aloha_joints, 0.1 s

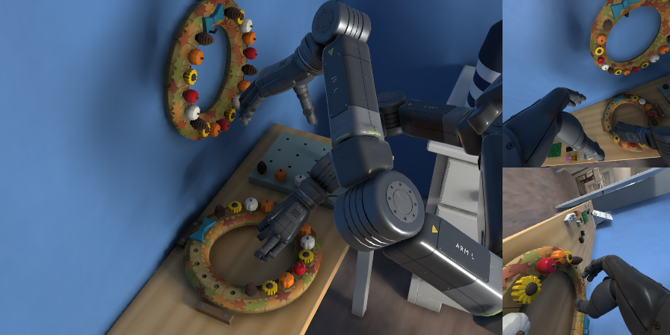R joints 74 38 -76 113 42 -45 -6, 538 -16 103, 59 5 -80, 17 97 19, 42, tips 15 18 124, 24 75 125, 6 76 125, -10 41 64, -21 39 57. L joints 137 9 -79 71 88 -102 62, 500 -13 482, 0 0 -100, -100 0 0, 96, tips 15 12 123, 21 -106 124, 4 -106 125, -13 -107 122, -28 -104 102. Torso joints 194. Base. Camera 315 853 1139, 21 -72 -66, -97 -23 -5
[2.396, 0.157, -1.374, 1.237, 1.535, -1.773, 1.079, 1.00, 0.015, 0.012, 0.123, 0.021, -0.106, 0.124, 0.004, -0.106, 0.125, -0.013, -0.107, 0.122, -0.028, -0.104, 0.102, 1.299, 0.662, -1.320, 1.970, 0.740, -0.782, -0.108, 0.44, 0.015, 0.018, 0.124, 0.024, 0.075, 0.125, 0.006, 0.076, 0.125, -0.010, 0.041, 0.064, -0.021, 0.039, 0.057, 0.194, 0.000, 0.000, 0.000]

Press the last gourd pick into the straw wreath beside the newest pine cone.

[2.395, 0.157, -1.375, 1.237, 1.535, -1.773, 1.079, 1.00, 0.015, 0.012, 0.123, 0.021, -0.106, 0.124, 0.004, -0.106, 0.125, -0.013, -0.107, 0.122, -0.028, -0.104, 0.102, 1.298, 0.779, -1.289, 2.022, 0.804, -0.820, -0.011, 0.44, 0.015, 0.019, 0.124, 0.024, 0.075, 0.125, 0.006, 0.076, 0.125, -0.010, 0.040, 0.065, -0.021, 0.039, 0.059, 0.195, 0.000, 0.000, 0.000]
